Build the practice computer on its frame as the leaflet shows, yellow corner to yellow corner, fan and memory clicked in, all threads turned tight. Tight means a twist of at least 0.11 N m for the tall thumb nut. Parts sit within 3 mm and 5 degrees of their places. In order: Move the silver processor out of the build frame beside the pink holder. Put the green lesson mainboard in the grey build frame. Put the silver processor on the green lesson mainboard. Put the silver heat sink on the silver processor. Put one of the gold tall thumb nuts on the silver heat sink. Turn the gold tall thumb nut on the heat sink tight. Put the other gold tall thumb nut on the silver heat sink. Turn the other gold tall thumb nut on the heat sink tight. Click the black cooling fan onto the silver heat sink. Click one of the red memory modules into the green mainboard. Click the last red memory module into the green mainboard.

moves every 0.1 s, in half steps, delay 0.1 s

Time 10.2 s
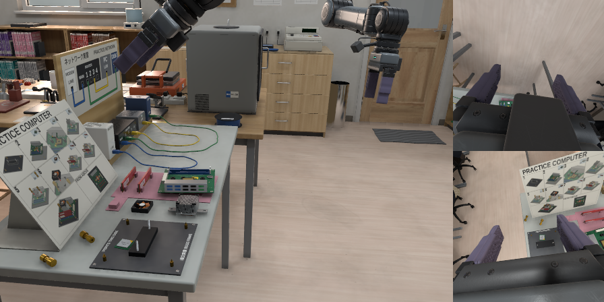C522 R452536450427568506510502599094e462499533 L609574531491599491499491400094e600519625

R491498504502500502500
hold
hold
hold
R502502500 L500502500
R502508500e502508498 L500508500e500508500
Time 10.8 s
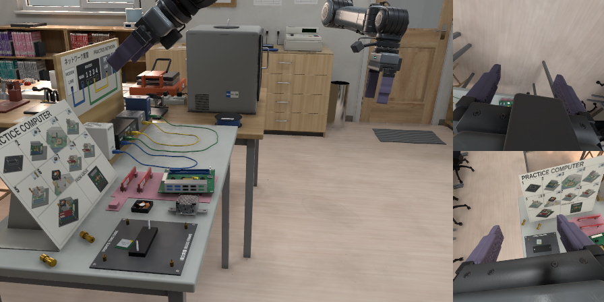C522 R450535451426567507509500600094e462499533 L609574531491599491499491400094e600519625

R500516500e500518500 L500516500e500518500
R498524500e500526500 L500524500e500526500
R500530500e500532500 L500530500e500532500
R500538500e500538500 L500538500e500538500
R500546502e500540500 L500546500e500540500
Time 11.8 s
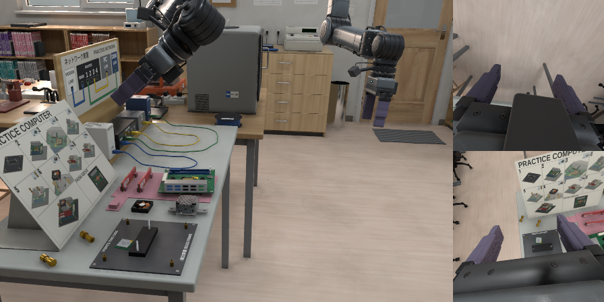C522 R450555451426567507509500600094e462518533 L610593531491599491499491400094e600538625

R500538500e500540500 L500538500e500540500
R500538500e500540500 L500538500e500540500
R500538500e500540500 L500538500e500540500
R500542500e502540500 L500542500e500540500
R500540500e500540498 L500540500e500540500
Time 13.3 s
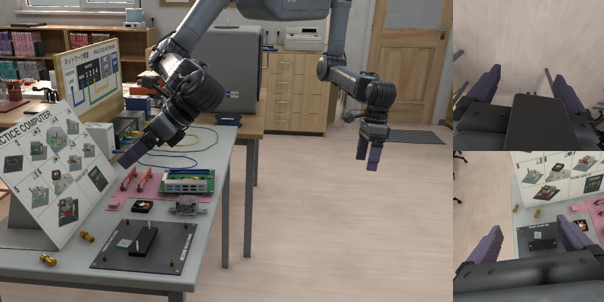C522 R450588451426567507509500600094e462551533 L610627531491599491499491400094e600571625

R500540500e500540500 L500540500e500540500
R500538500e500540500 L500538500e500540500
R500540500e500540500 L500540500e500540500
R500540500e500540500 L500540500e500540500
R500538500e500540500 L500540500e500540500
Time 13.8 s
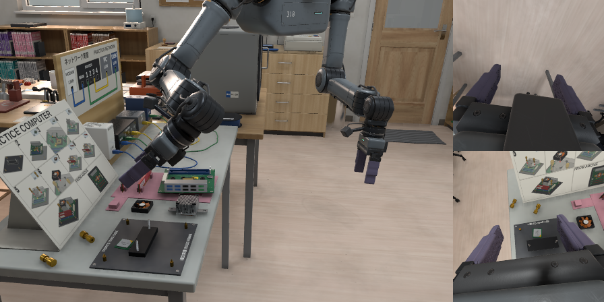C522 R450599451426567507509500600094e462562533 L610638531491599491499491400094e600583625

R500540500e500540500 L500540500e500540500
R500540500e500540500 L500538500e500540500
R500536500e500540500 L500536500e500540500
R500530500e500540498 L500532500e500540500
R500524500e500534498 L500524500e500534500
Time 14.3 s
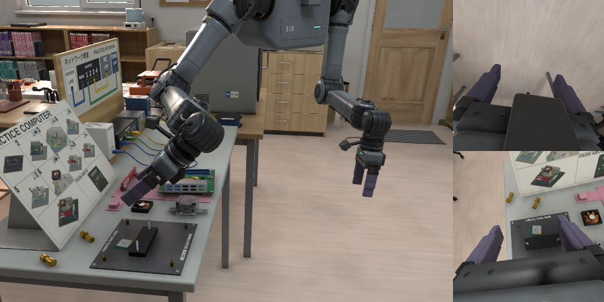C522 R450610451426567507509500600094e462573533 L610649531491599491499491400094e600594625

R500516500e500522498 L500514500e500522500
R500508500 L500508500
hold
hold
hold
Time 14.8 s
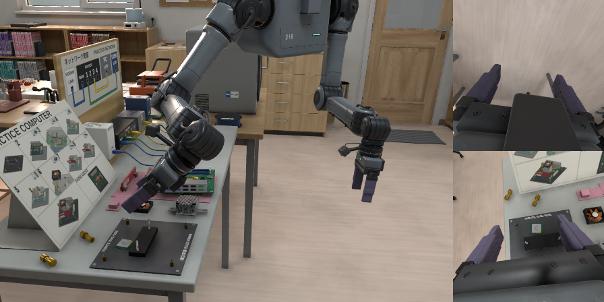C522 R450612451426567507509500600094e462576533 L610651531491599491499491400094e600597625

L500500500
hold
R498510500501502496500
R493524504500506490461
R487538507497512486500
R486550509496514482500
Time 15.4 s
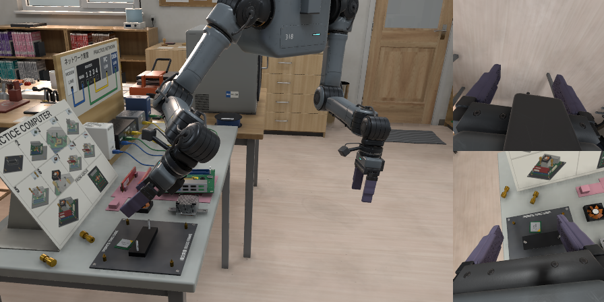C522 R448619452432573511516500599094e464578534 L610651531491599491499491400094e600597625

R486554509497516478500
R485552507495514478500
R487542505497512484500
R491530506497508488500
R495516503499504494500
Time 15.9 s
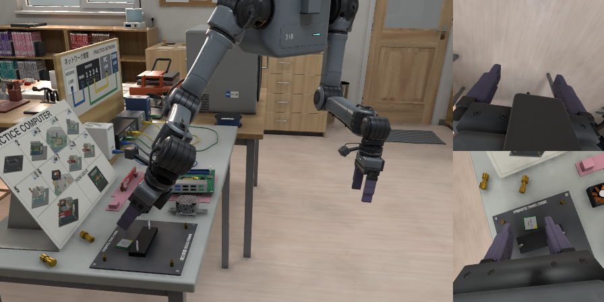C522 R445630454446582515526499596055e470583536 L610651531491599491499491400094e600597625

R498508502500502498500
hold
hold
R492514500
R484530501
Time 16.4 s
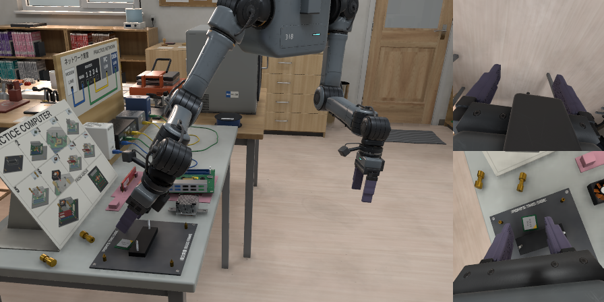C522 R444632454447583516527499596055e470583536 L610651531491599491499491400094e600597625

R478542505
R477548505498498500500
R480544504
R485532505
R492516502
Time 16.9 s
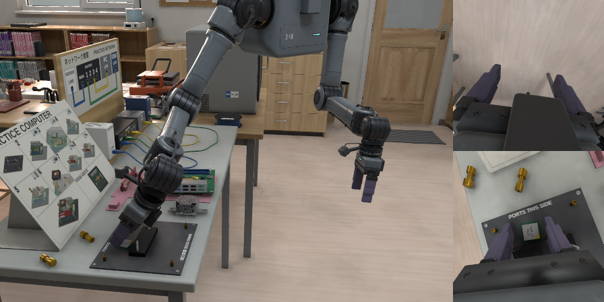C522 R439643455446583515527500596055e469582536 L610651531491599491499491400094e600597625

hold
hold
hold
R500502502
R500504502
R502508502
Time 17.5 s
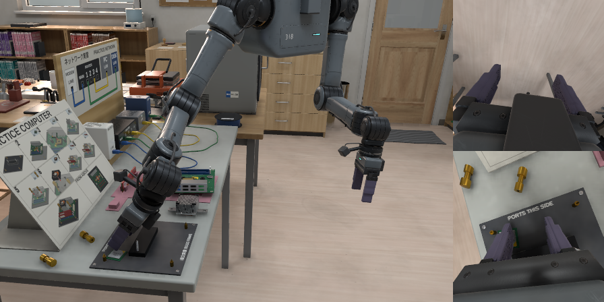C522 R438644455446583515526500596055e469582536 L610651531491599491499491400094e600597625

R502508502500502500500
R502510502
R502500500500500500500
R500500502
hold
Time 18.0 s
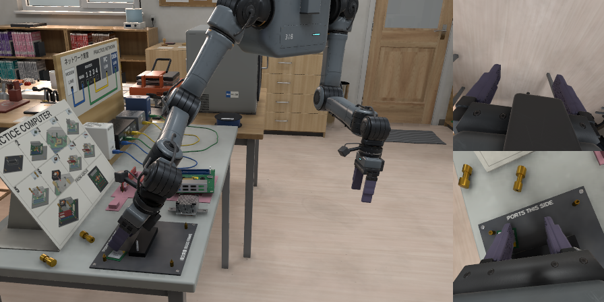C522 R439644455446583514527501596055e469582536 L609651531491599491499491400094e600597625

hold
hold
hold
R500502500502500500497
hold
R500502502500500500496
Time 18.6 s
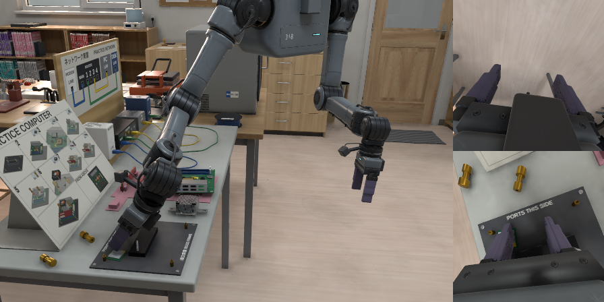C522 R439644455446583515527500596054e469582536 L610651531491599491499491400094e600597625

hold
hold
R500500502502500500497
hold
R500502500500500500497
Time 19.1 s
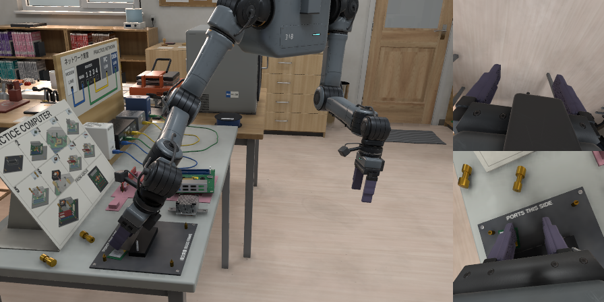C522 R439644456446583515527500596045e469582536 L610651531491599491499491400094e600597625

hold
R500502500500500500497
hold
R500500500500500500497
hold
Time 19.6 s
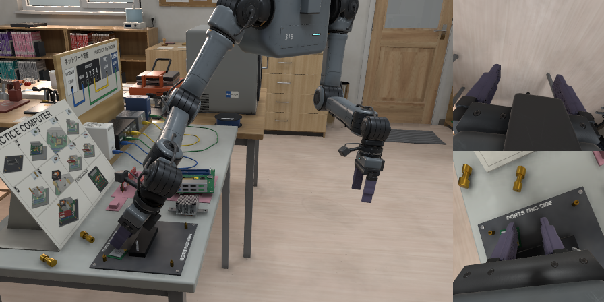C522 R439644456446583515527500596038e469582536 L609651531491599491499491400094e600597625

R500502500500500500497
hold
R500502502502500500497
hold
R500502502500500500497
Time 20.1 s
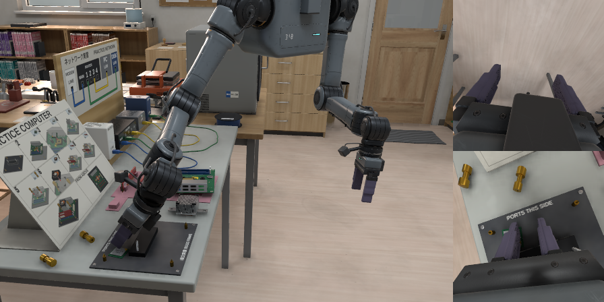C522 R439644455446583515527500596032e469582536 L609651531491599491499491400094e600597625

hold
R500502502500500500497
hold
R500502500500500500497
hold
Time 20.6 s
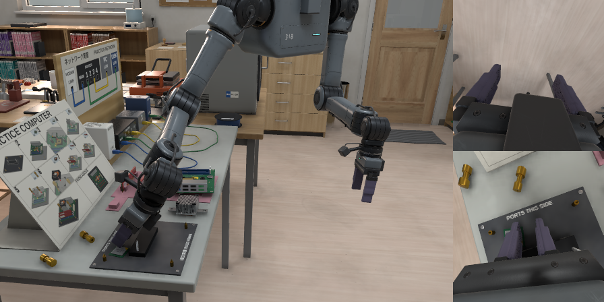C522 R439644456446583515527500596024e469582536 L609651531491599491499491400094e600597625

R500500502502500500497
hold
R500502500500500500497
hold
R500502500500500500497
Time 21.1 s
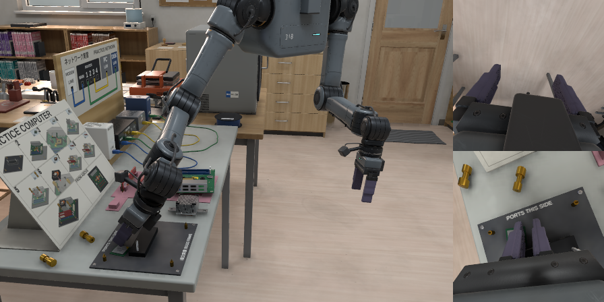C522 R439644456446583515527500596018e469582536 L609651531491599491499491400094e600597625

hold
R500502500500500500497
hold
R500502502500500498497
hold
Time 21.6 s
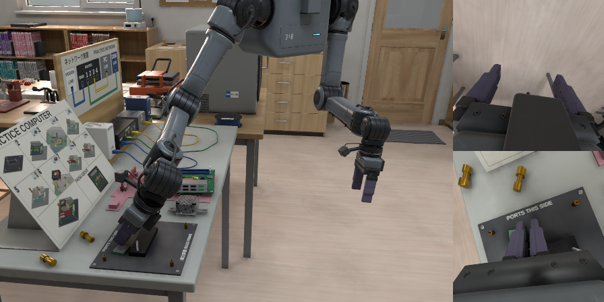C522 R439644456446583515527500596007e469582536 L609651531491599491499491400094e600597625

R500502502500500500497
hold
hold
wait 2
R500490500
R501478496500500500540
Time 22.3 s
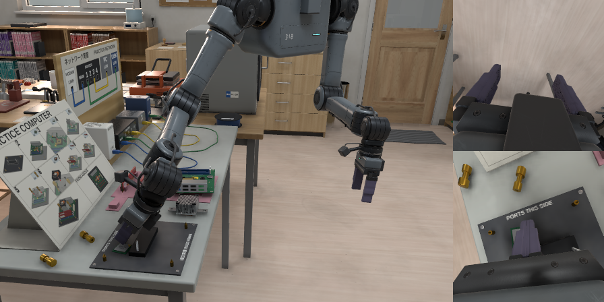C522 R439644456446583515527500596000e469582537 L609651531491599491499491400094e600597625

R503474485500502500540
R505476476500504500540
R508482478500502500540
R505488485500502500540
R503494493502502500540
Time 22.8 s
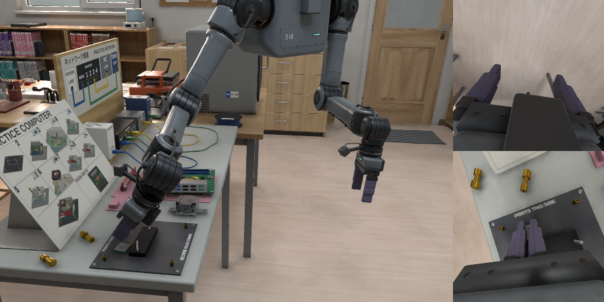C522 R440638451446583516529500596022e470581532 L610651531491599491499491400094e600597625

hold
hold
hold
R497514503498498500500
R493526504
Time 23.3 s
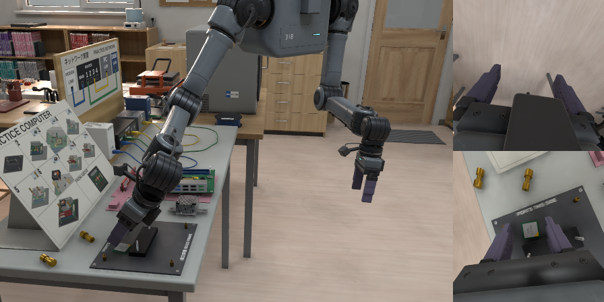C522 R440638451447583517529500596055e470581532 L610651531491599491499491400094e600597625

R491528504
R492522502
R496514499
hold
R500500500
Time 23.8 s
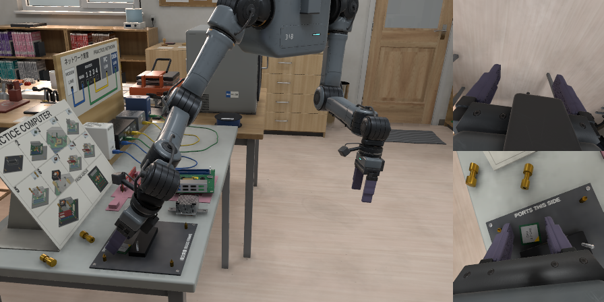C522 R438644451446583516529500596055e470581531 L610651531491599491499491400094e600597625

hold
hold
R500504500
R502506500
R502508500
R500508500
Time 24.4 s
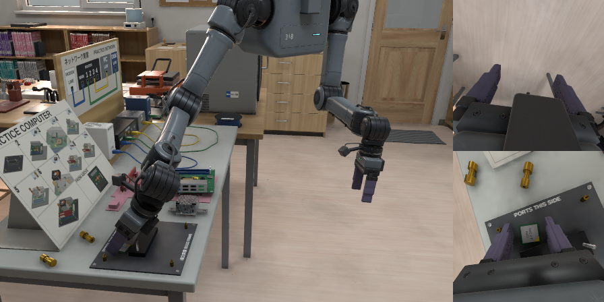C522 R438645451446583516528500596055e470581531 L610651531491599491499491400094e600597625

R500506500
R500504500
R500506500
R500508500500500500497
R500500500500500500496
hold
R500500500500500500496
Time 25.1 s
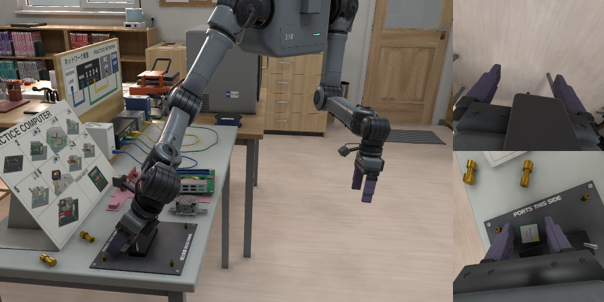C522 R439645451446583516529500596051e470581531 L610651531491599491499491400094e600597625

hold
R500500500500500500497
hold
R500500500500500500497
hold
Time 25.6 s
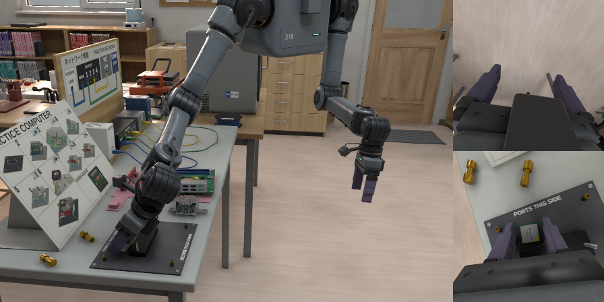C522 R439645451446583516529500596044e470581531 L610651531491599491499491400094e600597625

R500500500500500500497
hold
R500500500500500500497
hold
R500500500500500500497
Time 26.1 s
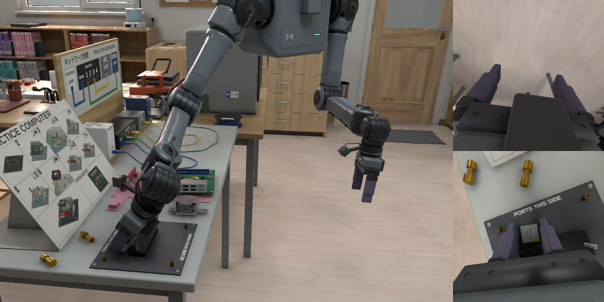C522 R439645451446583516529500596038e470581531 L610651531491599491499491400094e600597625

hold
hold
R500480500
R499460504
R491454524
R480458551500502500500
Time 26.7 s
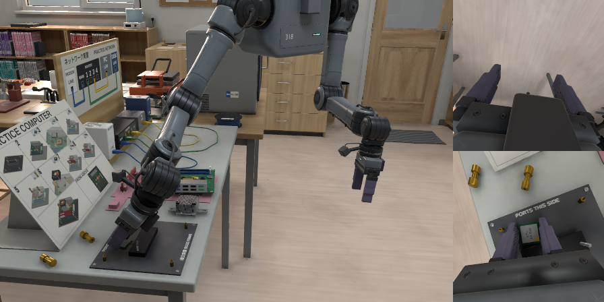C522 R438639452446583516528500596037e469582535 L610651531491599491499491400094e600597625

R470478578500504500500
R463500596
R461512602502504500500
R461514602502504500500
R462512600500504500500
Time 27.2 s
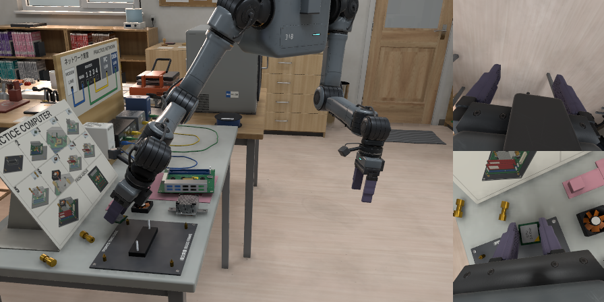C522 R429637476447583517531500595037e466585559 L610651532491599491499491400094e600597625

R464512598500504502500
R467510587500504502500
R472508571500504500500
R480506551
R487504535
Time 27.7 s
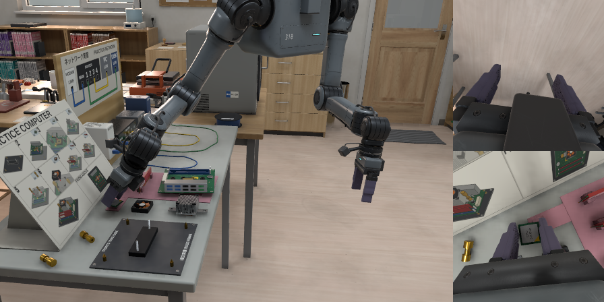C522 R421639499448583519534500594037e467585578 L610651532491599491499491400094e600597625

R494502518
hold
hold
hold
hold
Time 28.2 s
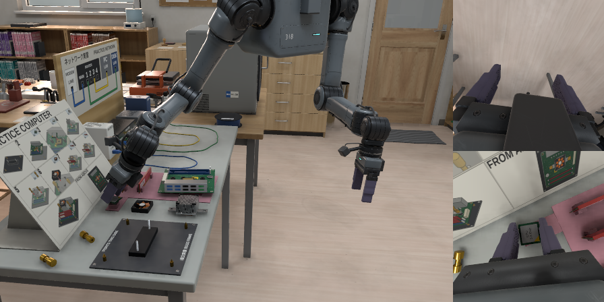C522 R419640502447583519534500594037e467584580 L610651531491599491499491400094e600597625

hold
R500504500502502500500
R500508500
R500508498
R500508500
R500508500
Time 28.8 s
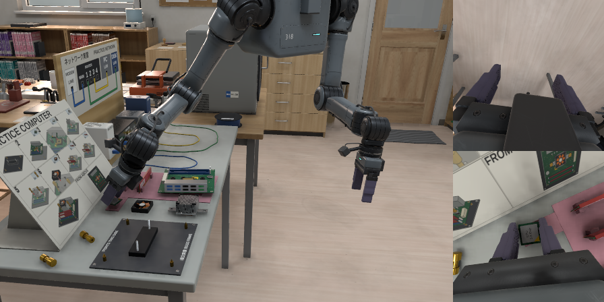C522 R420641502448583520535499594037e467584579 L610651531491599491499491400094e600597625

R500506500
hold
R500502500
hold
hold
R500502500500500500508
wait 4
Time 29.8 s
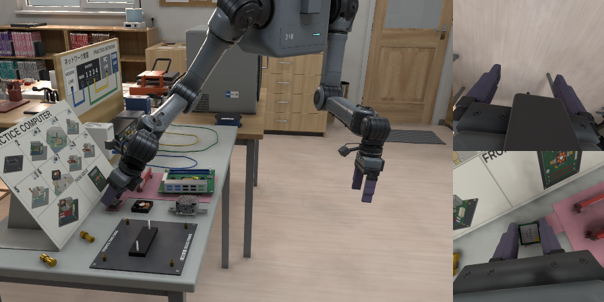C522 R419642502448583520535499594045e466584579 L610651531491599491499491400094e600597625

hold
R502490500
R506474499
R511462496500496502500
R515460495500486502500
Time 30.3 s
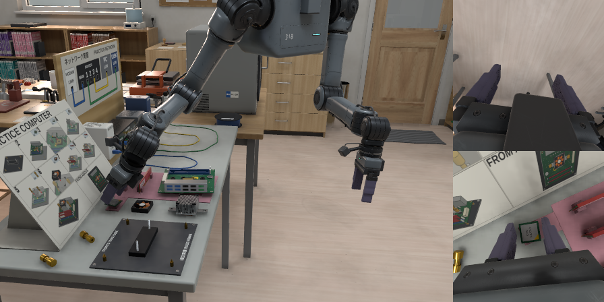C522 R421637502447583519534500594045e467585579 L610651531491599491499491400094e600597625

R516466499501478504500
R516474501501472504500
R518480500501468506500
R518482498501466506500
R518482498501466504500
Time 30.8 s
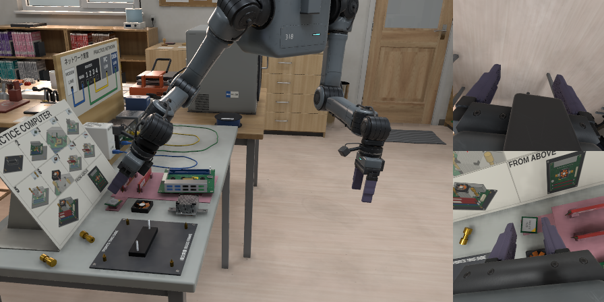C522 R426630501440580505507500600045e464580588 L610651531491599491499491400094e600597625

R518482498499466504500
R520482498499466504500
R518482498499466506500
R520482498499468504500
R518480498499468504500
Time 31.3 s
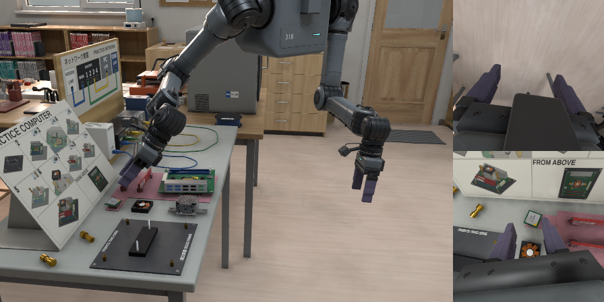C522 R431625501438577484475500597045e454567597 L609651531491599491499491400094e600596625

R518484498499470504500
R516486499498474502500
R514490499498480502500e468446505
R510494500500486502500e490474512
R506496501500492500500e501490512
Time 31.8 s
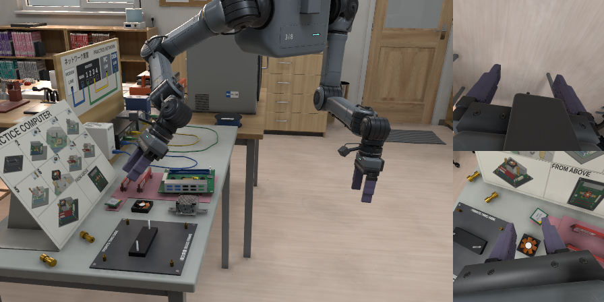C522 R435621501440575470455499589045e443551599 L609651531491599491499491400094e600597625

Re499496506
Re498498502
Re498500502
Re500500498
Re498500500
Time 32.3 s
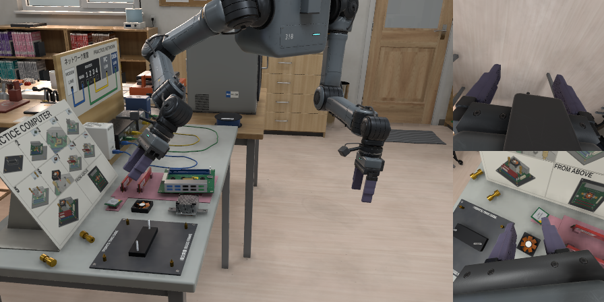C522 R435621501441575469453500588045e443551599 L610651531491599491499491400094e600596625

Re500500500
Re500500500
Re500500500
R502500498
R503500497500498500500 B500500499
R505500495 B500500497
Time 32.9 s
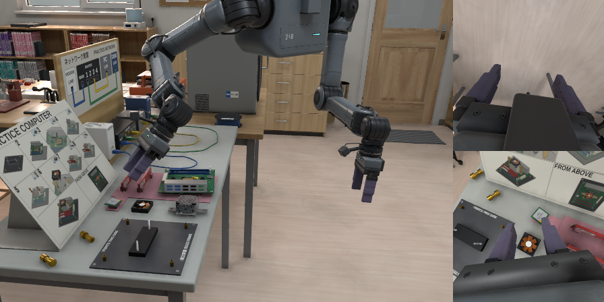C522 R436621500441575469453500588045e443551599 L610651531491599491499491400094e600596625

R507500492500498500500 B500500495
R508500490500498500500 B500501494
R510500488500496500500 B500501492
R513500485500496500500 B501500491
R516500482500496500500 B501500489
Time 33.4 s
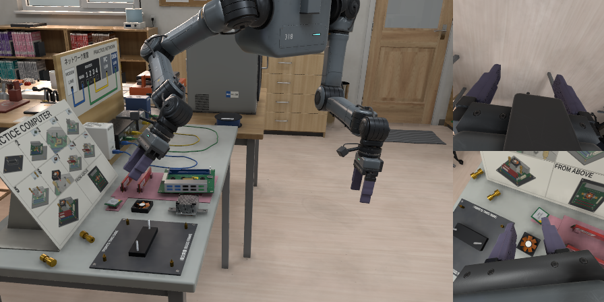C522 R435621501441575469453499588045e442552599 L608651530491599492497491400094e600596624

R517500477500496500500 B500501488
R517500479500494500500 B500501487
R522500480500494500500 B500501486
R524500473500494500500 B501501484
R525500470500494500500 B501501483
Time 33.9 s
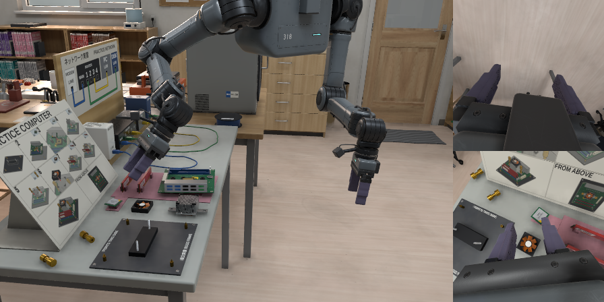C522 R436621500441575469453499588045e440554599 L604651527490599492491491401094e602596622

R526500469500492500500 B501501482
R526500471500492500500 B500501481
R527500468500492500500 B500501480
R531500466500492500500 B501502479
R532500465500492500500 B501502478
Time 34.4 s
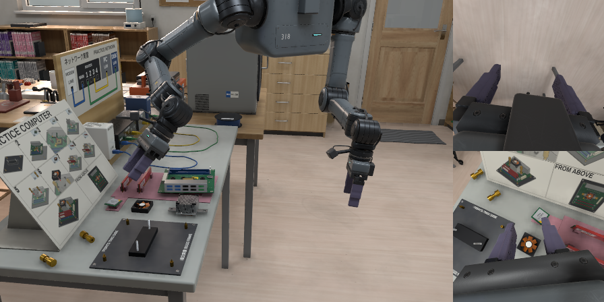C522 R435621500441574469453499588045e438557599 L598651524490599493484491402094e603596618

R533500464500490500500 B501501478
R533500463500490500500 B501501478
R532500463500490500500 B501501477
R535500460500490500500 B501502476
R535500462500490500500 B501502476
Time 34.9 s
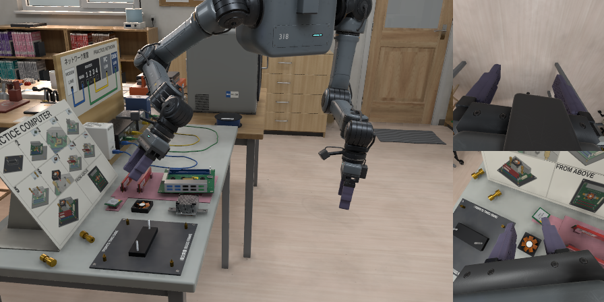C522 R436621500441574469453499588045e436560599 L591651520489599494475491404094e605596614

R534500461499490498500 B500501476
R535500462499492498500 B500501476
R534500461500490500500 B501502476
R535500460500490500500 B501502476
R535500461500490500500 B501501476
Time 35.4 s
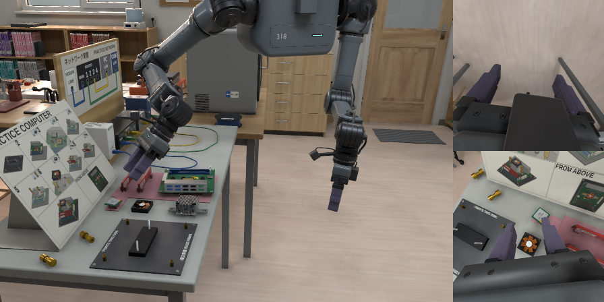C522 R436621500441574469453500588045e436564600 L583651516489599495465491407094e606596609

R534500463500490500500 B501501476
R531500464500492500500 B501501477
R533500464500492500500 B501502478
R532500466500492500500 B501502478
R530500466500490500500 B500501479
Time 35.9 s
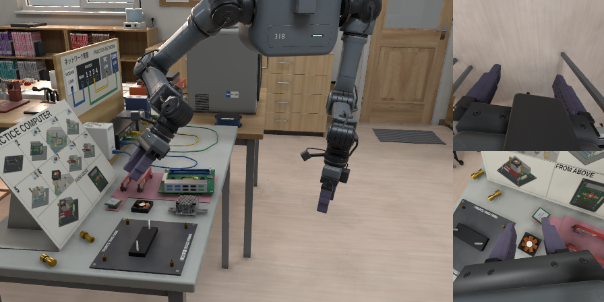C522 R436621500441574469453500588045e435567600 L576651514488599496458491410094e606596604

R528500467500492500500 B500501480
R527500469500492500500 B501501481
R528500471499492498500 B501501482
R526500471499492498500 B501501483
R522500474500494500500 B500501483
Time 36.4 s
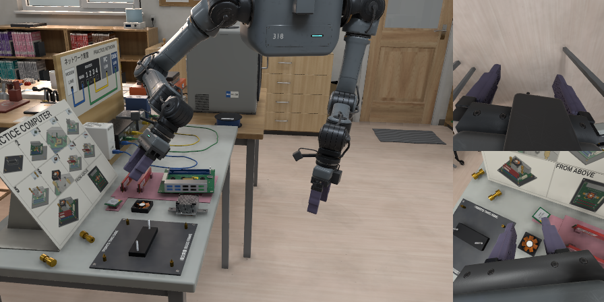C522 R436621500441574468453500588045e435569601 L569651513488599497451491413094e606596600

R520500477500494500500 B500501485
R518500478500494500500 B500501487
R517500480500496500500 B501501488
R516500482500496500500 B501501489
R513500485500496500500 B500501490
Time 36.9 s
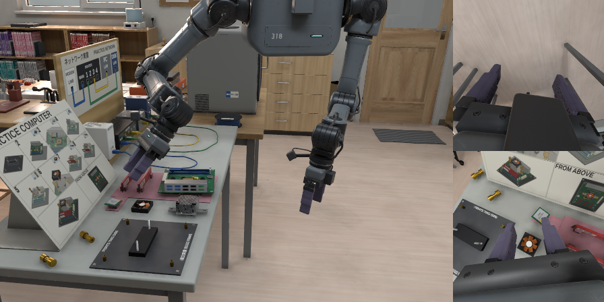C522 R436621500441574469453500588045e436570601 L566651512488599497447491415094e606596598

R510500488 B500500492
R509500492500498500500 B500500493
R509500492 B500500495
R504500493500498500500 B500500497
R503500497
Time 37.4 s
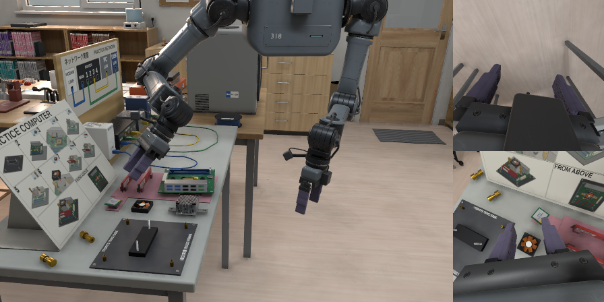C522 R436621500441574469453500588045e436571601 L563651512488599498445491417094e606596597

hold
hold
R503500500501494499500
R504500501503486497500
R507502504503478497500
R510502504503474494500
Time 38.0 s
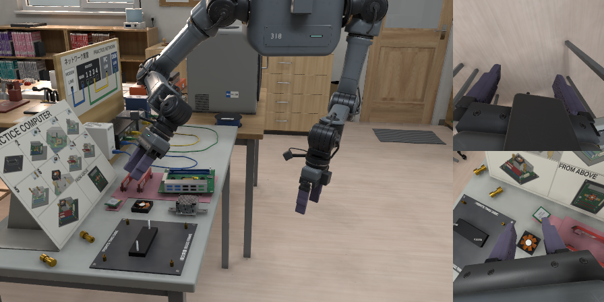C522 R437621501446576463442499582045e436571604 L563651512488599498445491417094e606596597

R513502504504470493500
R516504504506466494500
R516504504504464496500
R514502506504464496500
R513502507506464494500
